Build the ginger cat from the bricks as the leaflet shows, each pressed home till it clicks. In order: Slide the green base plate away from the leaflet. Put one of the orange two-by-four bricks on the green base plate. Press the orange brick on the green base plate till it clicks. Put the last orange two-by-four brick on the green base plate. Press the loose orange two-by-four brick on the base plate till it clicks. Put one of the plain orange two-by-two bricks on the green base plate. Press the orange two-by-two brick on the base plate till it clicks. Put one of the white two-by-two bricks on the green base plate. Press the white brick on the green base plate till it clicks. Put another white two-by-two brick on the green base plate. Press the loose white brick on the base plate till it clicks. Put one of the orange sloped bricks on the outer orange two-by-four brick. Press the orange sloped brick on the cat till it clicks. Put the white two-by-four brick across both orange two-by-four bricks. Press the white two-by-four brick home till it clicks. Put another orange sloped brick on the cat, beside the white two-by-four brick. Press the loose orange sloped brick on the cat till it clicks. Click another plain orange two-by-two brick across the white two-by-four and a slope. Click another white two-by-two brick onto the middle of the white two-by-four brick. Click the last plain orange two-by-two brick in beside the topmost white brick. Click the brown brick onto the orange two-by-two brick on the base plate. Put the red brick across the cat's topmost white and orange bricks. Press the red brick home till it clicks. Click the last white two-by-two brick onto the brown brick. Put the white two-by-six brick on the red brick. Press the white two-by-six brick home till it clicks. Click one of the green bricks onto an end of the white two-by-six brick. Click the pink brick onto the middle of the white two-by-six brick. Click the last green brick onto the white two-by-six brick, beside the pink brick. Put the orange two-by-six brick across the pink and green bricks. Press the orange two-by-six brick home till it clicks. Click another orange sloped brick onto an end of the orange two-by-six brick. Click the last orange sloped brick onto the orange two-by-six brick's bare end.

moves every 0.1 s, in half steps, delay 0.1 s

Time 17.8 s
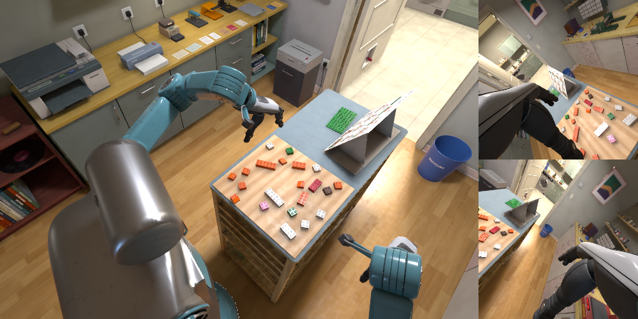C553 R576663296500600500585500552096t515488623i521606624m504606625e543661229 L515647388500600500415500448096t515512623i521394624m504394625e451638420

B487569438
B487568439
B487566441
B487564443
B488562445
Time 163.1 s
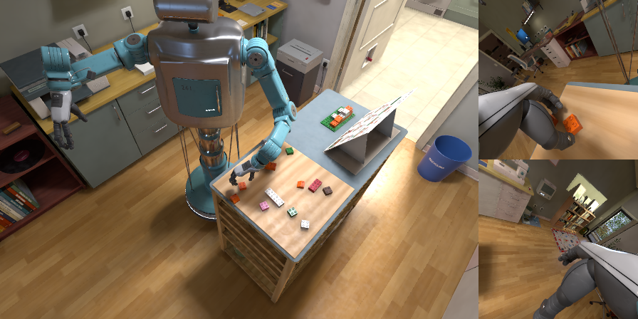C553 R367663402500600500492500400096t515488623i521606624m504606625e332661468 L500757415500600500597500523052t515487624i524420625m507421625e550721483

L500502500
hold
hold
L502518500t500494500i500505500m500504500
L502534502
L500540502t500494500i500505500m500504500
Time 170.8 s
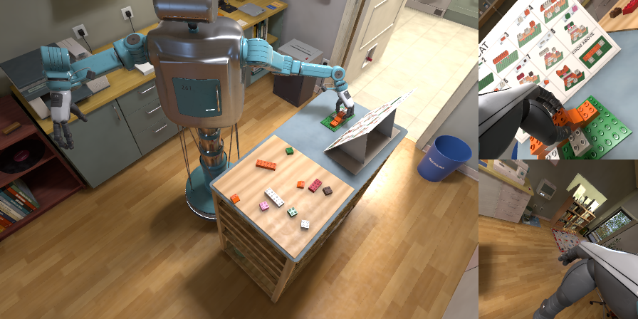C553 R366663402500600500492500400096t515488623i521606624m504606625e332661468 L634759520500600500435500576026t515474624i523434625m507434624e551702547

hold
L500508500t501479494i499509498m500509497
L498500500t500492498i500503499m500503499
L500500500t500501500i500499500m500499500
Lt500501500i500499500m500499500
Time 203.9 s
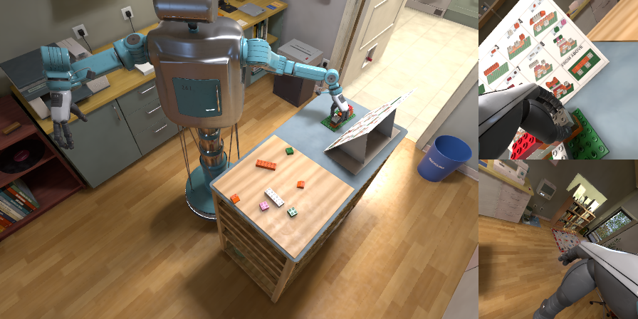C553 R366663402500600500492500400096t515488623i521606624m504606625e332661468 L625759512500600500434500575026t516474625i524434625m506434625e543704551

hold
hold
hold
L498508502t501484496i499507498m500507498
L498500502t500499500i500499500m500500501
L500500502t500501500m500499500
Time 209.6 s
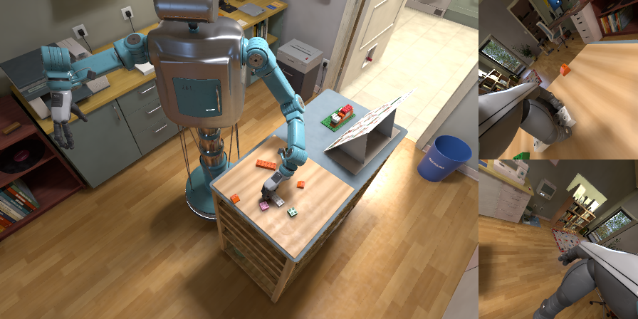C553 R367663402500600500492500400096t515488623i521606624m504606625e332661468 L531766405500600500579500562028t515475624i524432625m507432626e559716488

L546436534500482500500
L567450553502476500500e532480566
L579466562500472500500e522482581
L584476568500470500500e515482587
L584480570500468500500e507482586
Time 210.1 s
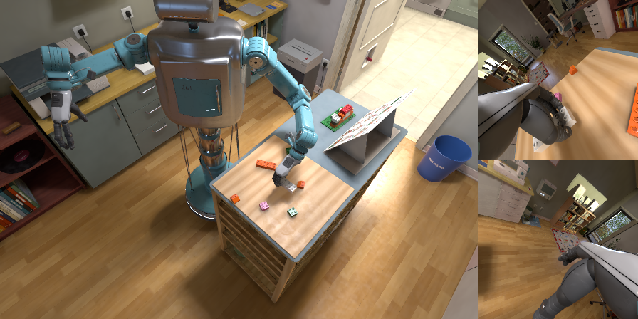C553 R367663402500600500492500400096t515488623i521606624m504606625e332661468 L545752415500600500567500574028t515475624i524433625m506432625e566711502

L584482570502466500500e496486582
L582482570502466500500
L580482572500466500500
L580484574500466500500
L580484576502466500500
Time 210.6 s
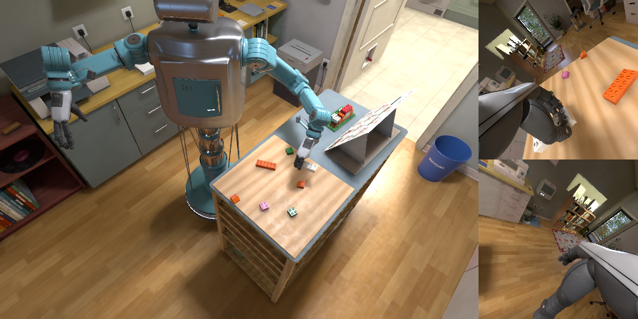C553 R367663402500600500492500400096t515488623i521606624m504606625e332661468 L567747434500600499542501591028t515475624i524433625m506432625e565707524

L578486578502464498500
L574486578500464498500
L574488580500464500500
L574488582502464500500
L572490582502464500500
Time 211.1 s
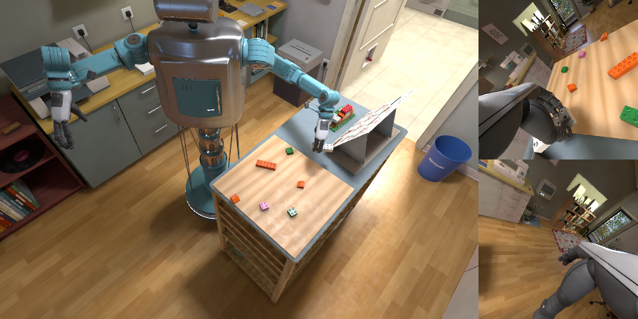C553 R367663402500600500492500400096t515488623i521606624m504606625e332661468 L587743455500600499510501600028t515475624i524433625m506432625e557704539

L570492582502464500500
L571492584500464498500
L569492586500466498500
L567492589502466500500
L565494589502466500500
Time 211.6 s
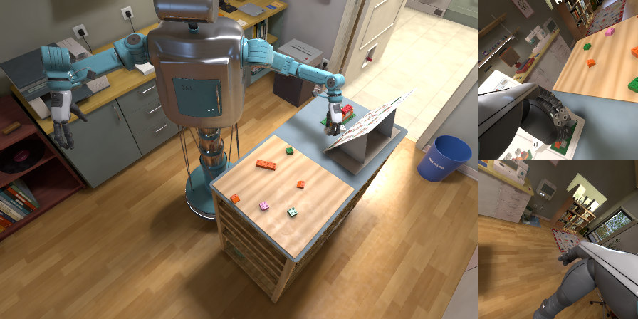C553 R367663402500600500492500400096t515488623i521606624m504606625e332661468 L606741477500600499477500597028t515475624i524433625m506432625e551701548

L563496589500466498500
L563496589500468498500
L561496591502468500500
L559498593502470500500
L557502591500472500500
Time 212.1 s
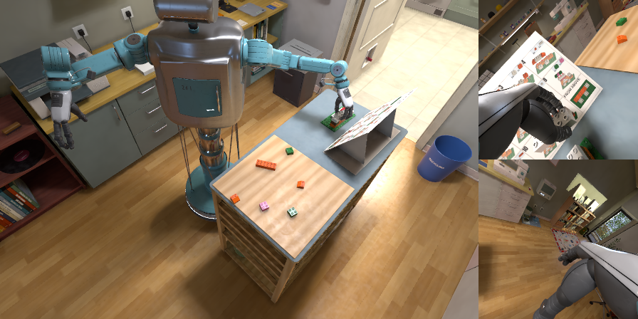C553 R367663402500600500492500400096t515488623i521606624m504606625e332661468 L623739501500600500449500586028t515475624i524433625m506432625e549697552

L550512583500478498500
L542524570502484498500
L526534541t500491498i499505499m500504499
L511536513
L500524500
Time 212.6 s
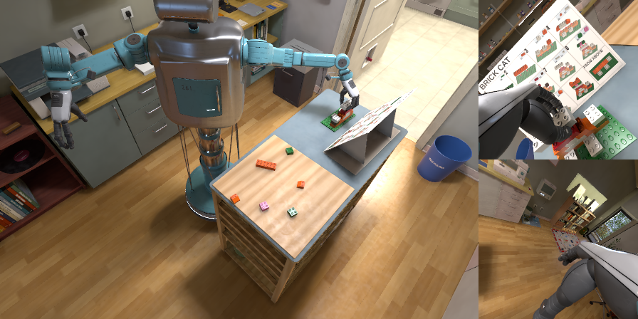C553 R367663402500600500492500400096t515488623i521606624m504606625e332661468 L635744520500600500435500576028t515475624i524433625m506432625e552696552

hold
hold
hold
hold
L500500500500498500500
L498502502500496500500
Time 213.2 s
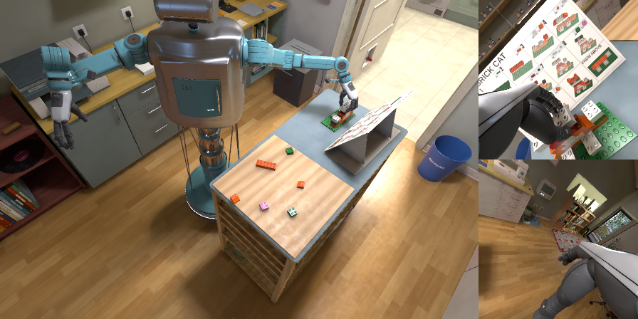C553 R367663402500600500492500400096t515488623i521606624m504606625e332661468 L635747520500600500435500576028t515475624i524433625m506432625e552697551

L498506502
L500506500
L502506498
L502504498
L500506500
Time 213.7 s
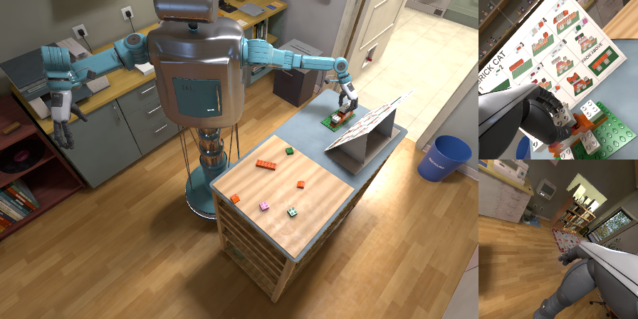C553 R367663402500600500492500400096t515488623i521606624m504606625e332661468 L635748521500600500433500575028t515475624i524433625m506432625e551697551

hold
L500506500
hold
hold
L500502500
L500498500
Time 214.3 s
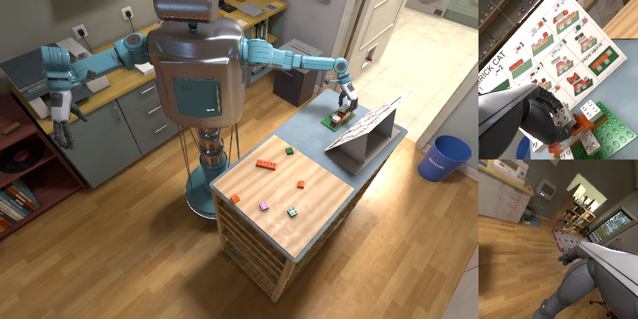C553 R367663402500600500492500400096t515488623i521606624m504606625e332661468 L635748521500600500433500575028t515475624i524433625m506433625e551698551

L500500500
L500504500
L500504500
L500504498
L500506498
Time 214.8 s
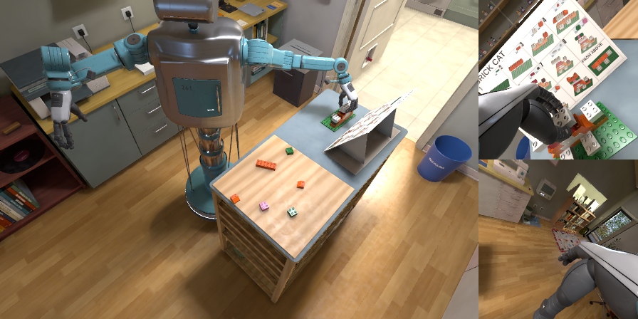C553 R367663402500600500492500400096t515488623i521606624m504606625e332661468 L635748520500600500433500575028t515475624i524433625m506433625e551698551

L500508500
hold
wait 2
L500502500t500496499i500502499m500502499
L500498500t500499500i500500501m500500501
Lt500501500i500499500m500499500
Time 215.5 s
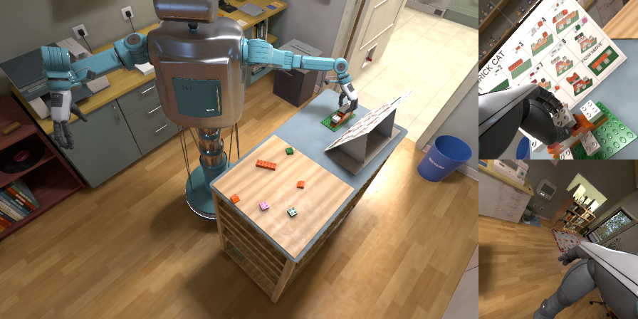C553 R367663402500600500492500400096t515488623i521606624m504606625e332661468 L635748520500600500433500575029t515476624i524433625m506433625e551698551

L500498500t500501500i500498500m500498500
L500492500t500502500i500498500m500498500
L500480500t500503500i500497500m500497500
L502464498500502500500t500508500i500491500m500492500
L510456495t500509500i500490500m500490500
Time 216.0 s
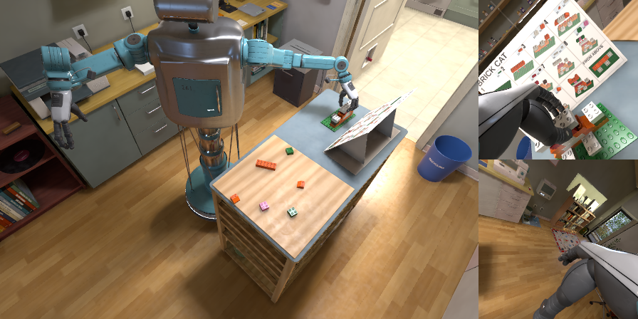C553 R367663402500600500492500400096t515488623i521606624m504606625e332661468 L635745520500600500433500575035t515479625i524429626m506429625e551697552

L540470494
L566488495
L554502493t501501500
L526510491
L506516496
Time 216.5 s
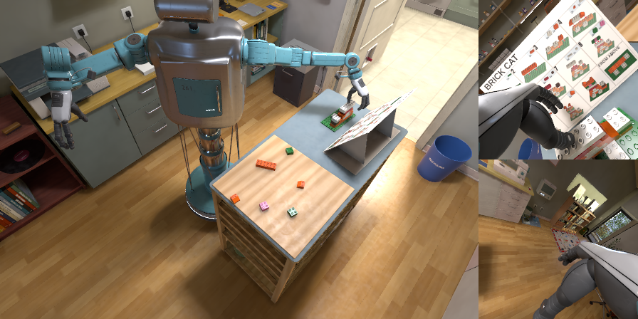C553 R367663402500600500492500400096t515488623i521606624m504606625e332661468 L646741519500600500434500575052t515487625i524420626m506420625e561692547

L500518500
L500522500
L502524498
L500528500t500499500
L500534500
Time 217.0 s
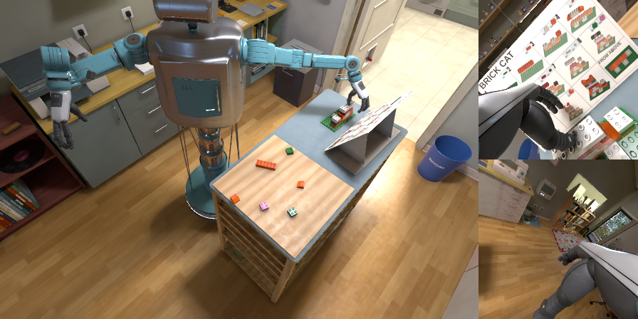C553 R366663402500600500492500400096t515488623i521606624m504606625e332661468 L646744518500600501434500575054t515489624i524420626m506420625e562693545

L500532502t501496500
L500530504
Lt502494501
hold
Lt502493501
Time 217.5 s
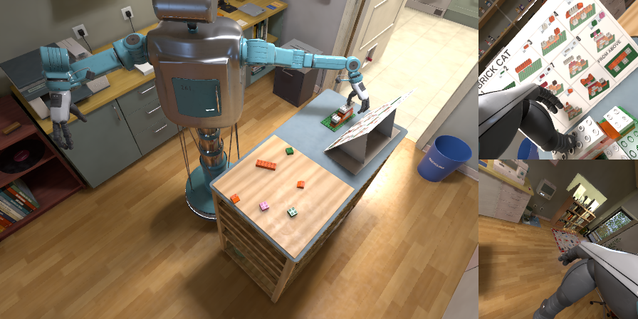C553 R366663402500600500492500400096t515488623i521606624m504606625e332661468 L646745518499600502434498575055t514490624i524420626m506420625e563692544

L498522504t502492501
L496508506
L496490504t502492500
L498470502
L485458485496502496500t500499500
L462460458498506498500t499503500e473518511
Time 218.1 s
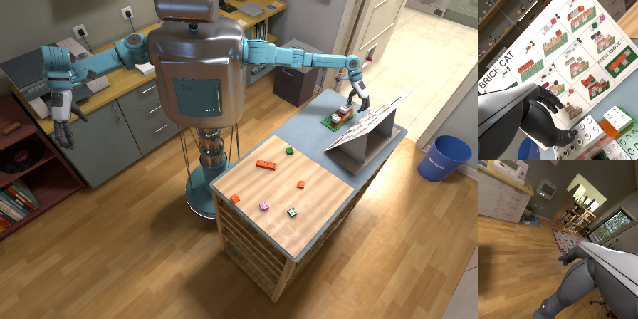C553 R367663402500600500492500400096t515488623i521606624m504606625e332661468 L646742518499600501434499575048t516482625i524420626m506420625e562692546

L441474437498510500500t499504500e464536504
L430490426500512500500e460538502
L422502424500514500500
L418508424498516502500t500501500
L416510428498516502500
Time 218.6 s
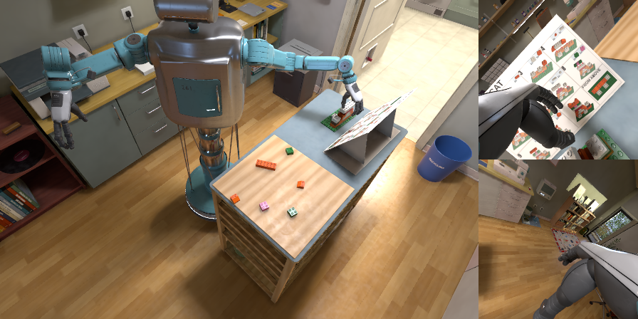C553 R367663402500600500492500400096t515488623i521606624m504606625e332661468 L631736503501600501441500581051t515486625i524420626m506420625e553699549

L414512432500516502500
L413514437500516500500
L409518439498516500500
L407520443498518502500e464512508
L405522447500518502500
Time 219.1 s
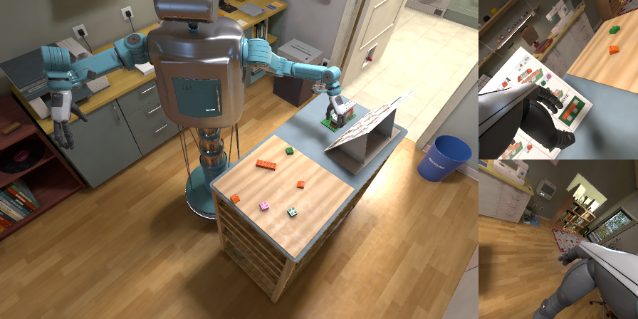C553 R367663402500600500492500400096t515488623i521606624m504606625e332661468 L607740485501600500453500588051t515486625i524420626m506420625e542705549

L405524453500516502500
L403526455498516502500
L402528459500516500500
L402530463500516500500
L402532465500516502500
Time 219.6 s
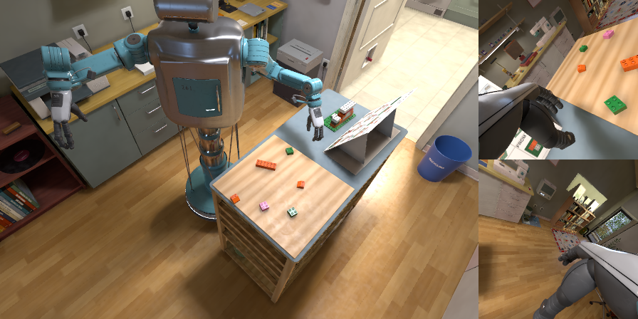C553 R367663402500600500492500400096t515488623i521606624m504606625e332661468 L582746472500600500467500594051t515486625i524420626m506420625e531709550

L404536469500514502500e462500510
L423540478500512500500e479488517
L453542488498510500500e493488514
L478532495e502492508
L494516498
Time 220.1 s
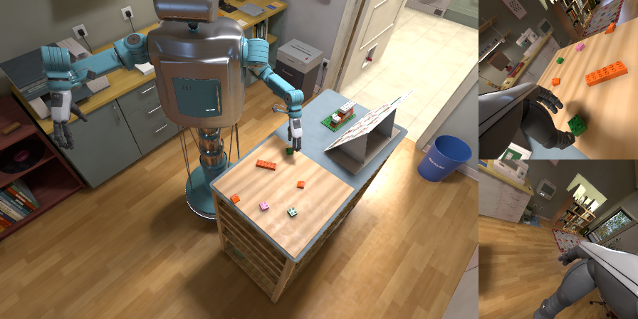C553 R367663402500600500492500400096t515488623i521606624m504606625e332661468 L560756465501600500479500598051t515486625i524420626m506420625e523709552

hold
hold
hold
L500518502t500495500i500505500m500505500
L500534502
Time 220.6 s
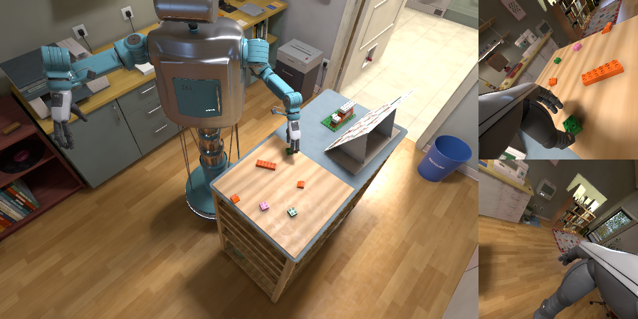C553 R367663402500600500492500400096t515488623i521606624m504606625e332661468 L560758465500600500479500598051t515486625i524421626m506420625e523709553

L500540500t500495500i500506500m500505500
L500536500t500495500i500506500m500505500e506498500
L500526500t500495500i500507500m500505500e516492503
L502514502t500496500i500507500m500505500e516492505
L500506500t499495500i500507500m500505500
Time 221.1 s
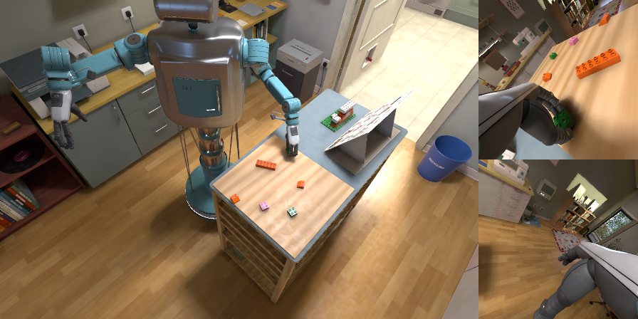C553 R367663402500600500492500400096t515488623i521606624m504606625e332661468 L560767465500600500479500598034t516478625i524431626m506429625e524709552

L500502500t499495500i500507500m500505500
Lt500500499i500501500m500505500
Lt500497499i500504499m500501500
Lt501492498i499505498m500502499
L500498500t501488498i499507498m500502498
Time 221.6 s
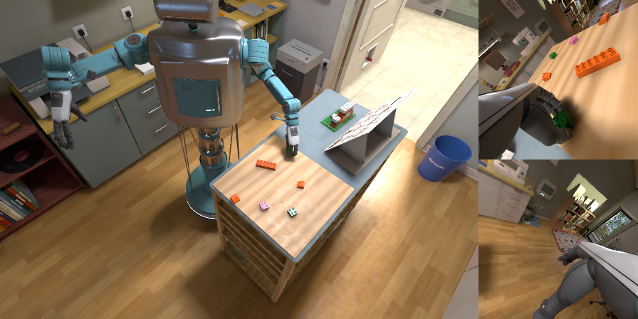C553 R367663402500600500492500400096t515488623i521606624m504606625e332661468 L560767465500600500479500598029t515478625i524435626m506433626e525708553

L500480500
L504456502m500503499
L524436509500496500500
L549428519500492500500
L574438530500490502500e541470514
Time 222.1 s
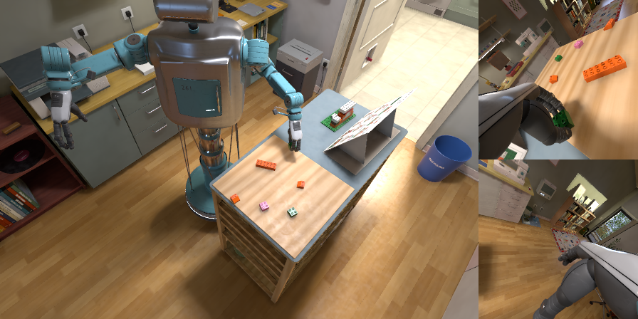C553 R367663402500600500492500400096t515488623i521606624m504606625e332661468 L563757467500600500477500597028t514477624i524435626m506433625e527706555

L590452537500488500500e534476508
L596462543500486500500e534474508
L597466547500484500500e535470510
L597468551500484500500e534470508
L597470553502484498500e526482503
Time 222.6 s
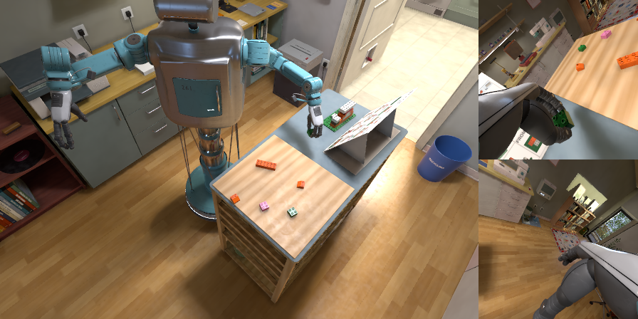C553 R367663402500600500492500400096t515488623i521606624m504606625e332661468 L587745478499600500465500594028t514477624i524435626m506433625e537698558

L595472557502484498500e518502491
L591474561500484500500e515514483
L590476565500484500500e517520477
L590478567500484498500e523512479
L586482572502484498500e527510477
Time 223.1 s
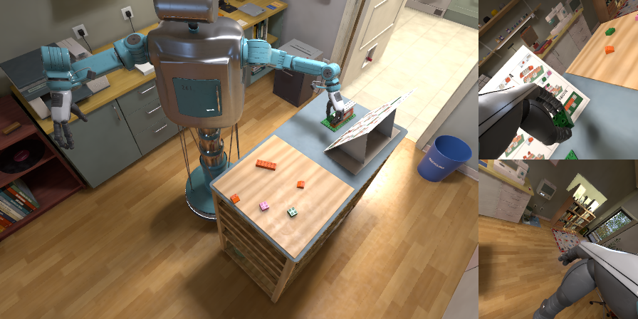C553 R367663402500600500492500400096t515488623i521606624m504606625e332661468 L612738494499600499452500588028t514477624i524435626m506433625e543698555

L584486576502484500500e533498482
L580490578502484500500e538484490
L578490580502484498500
L577492584502486498500
L573498584502488498500
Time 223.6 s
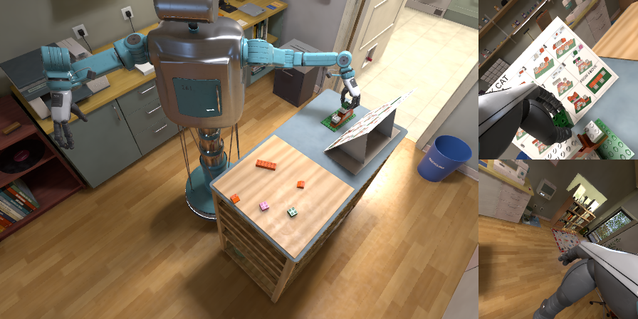C553 R367663402500600500492500400096t515488623i521606624m504606625e332661468 L634735514500600500440500580028t514477624i524435626m506433625e552696551

L564512577502490500500
L551524563502492500500
L530534536
L511536513t503490498
L500524502
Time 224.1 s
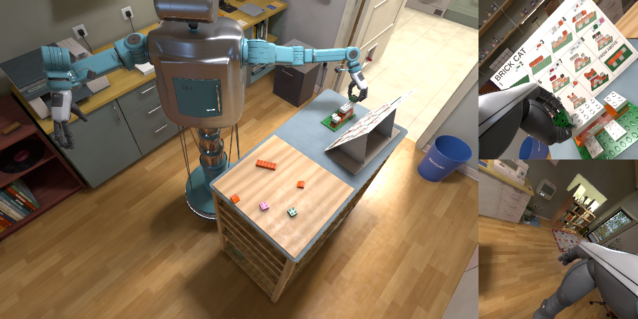C553 R367663402500600500492500400096t515488623i521606624m504606625e332661468 L646740529499600500435500576028t515477624i524435626m506433625e563690547

hold
hold
hold
L500502500500496500500
L502504498500492500500
L502506498
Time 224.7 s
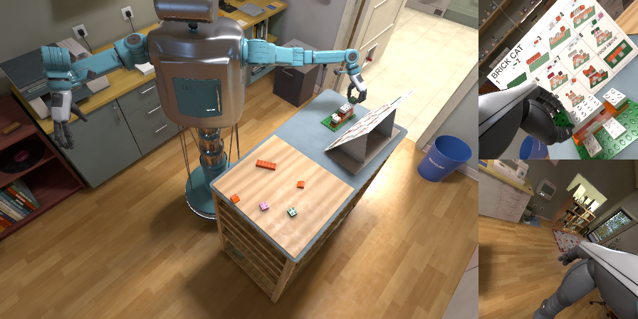C553 R367663402500600500492500400096t515488623i521606624m504606625e332661468 L646742530500600500435500576028t516477625i524435626m506433625e563691546

L500506500
L500506500500498500500
L500506498t500490498
L500506500
hold
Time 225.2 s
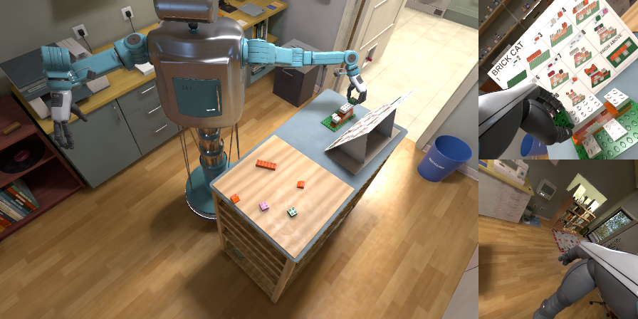C553 R367663402500600500492500400096t515488623i521606624m504606625e332661468 L647743529500600500432500573028t515477624i524435626m506434625e562692546

L500506500
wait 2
L500508502t502483496i499509498m500506498
Lt503473492i498514496m499510496
L500512500t503469490i497516495m499512495
L500516500
L500520502
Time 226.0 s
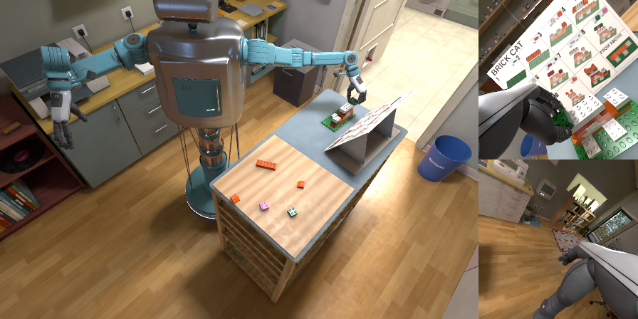C553 R366663402500600500492500400096t515488623i521606624m504606625e332661468 L646744529500600500432500573026t515476624i524436626m506435624e562692546

L502522502
L500520502
L500518502500500502500
hold
hold
L500508502t502477493i499512496m500509497
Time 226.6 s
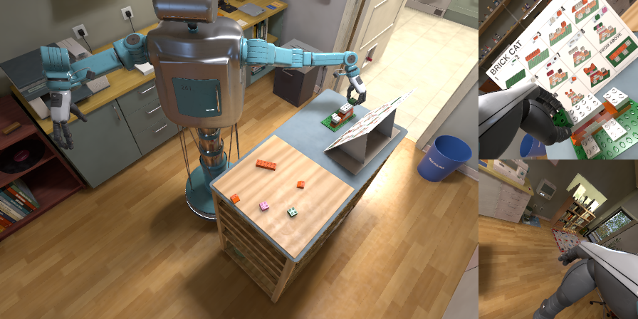C553 R366663402500600500492500400096t515488623i521606624m504606625e332661468 L646744529500600500432500573026t515476624i523436626m506435624e563693545

L500500502500500500500t501492498i500504499m500503499
Lt500501500i500499500m500499500
L500500500t500501500
Lt500501500i499498500m500498500
L500498500t500502500i499498500m500498500
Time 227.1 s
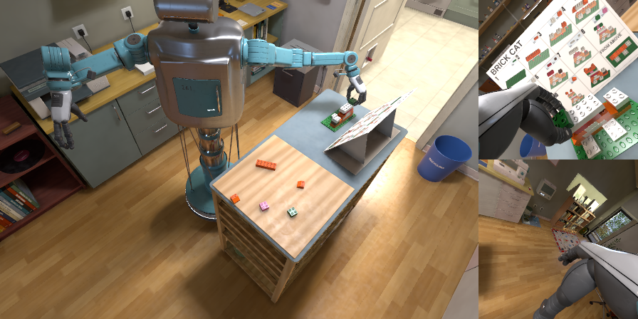C553 R367663402500600500492500400096t515488623i521606624m504606625e332661468 L646744529500600500432500573030t515478624i524434626m506433625e562693546

L500480500t500505500i500493500m500494500
L498458496500502500500t500510500i500487500m500489501
L480450471500510500500t500507500
L463454442500518500500i500493499m500493500
L450472421500524500500
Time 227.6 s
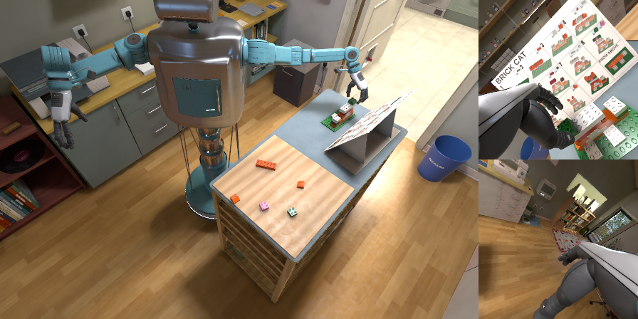C553 R367663402500600500492500400096t515488623i521606624m504606625e332661468 L644736525500600500436500577051t515486624i523421626m506422626e561691548

L443490409500526500500i501499500
L441500405500528500500
L441502405500530502500
L439504407498532502500
L437504407498532500500
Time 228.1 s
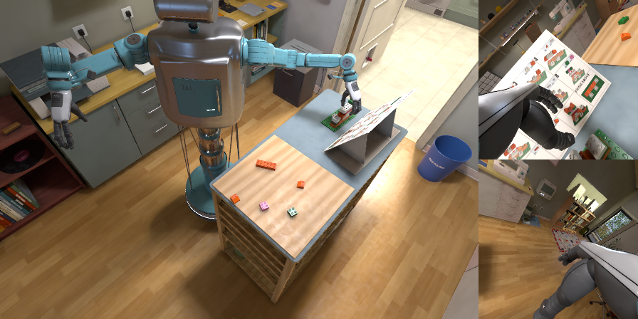C553 R367663402500600500492500400096t515488623i521606624m504606625e332661468 L629734501500600501457499590053t515487624i524419626m506420625e556695549

L437504409498532500500
L435504409500532502500
L435506411500534502500
L433508411498534502500
L433508411498534500500
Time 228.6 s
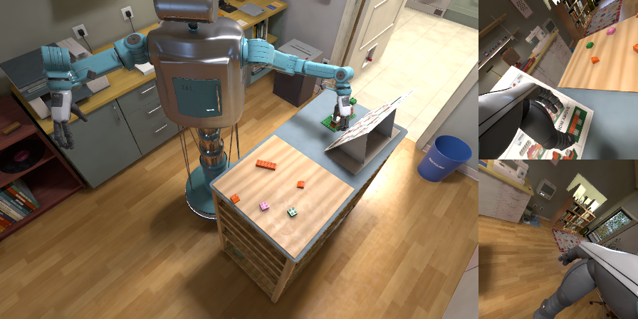C553 R367663402500600500492500400096t515488623i521606624m504606625e332661468 L611735477500600501486499599053t515487624i524419626m506420625e556699545

L431508414500534500500
L431508414500534500500
L429510416498534502500
L430512418498536502500
L428512418498536500500
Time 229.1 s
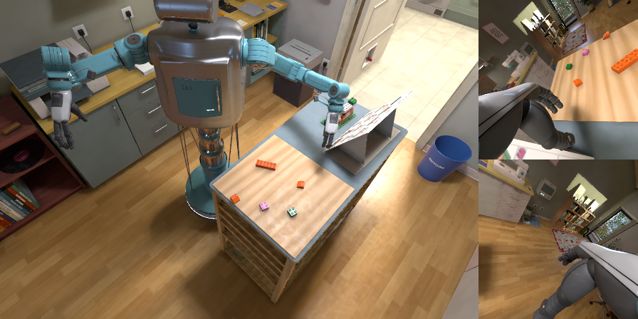C553 R367663402500600500492500400096t515488623i521606624m504606625e332661468 L593737454500600500517500599053t515487624i524419626m506420625e562702537

L426512418500534500500
L426514420500534500500
L426514420500534502500
L424516422498534502500
L422516424498534500500
